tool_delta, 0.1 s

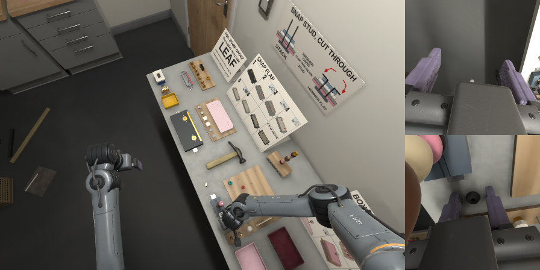R 127 1029 -44, 5 99 -9, 91 -1 42, 40. L -300 779 157, 0 100 0, 99 0 17, 94. Base. Camera 1042, 0 93 36, 100 0 0

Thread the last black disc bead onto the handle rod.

R500500500500500500460 L500500500 B500500500
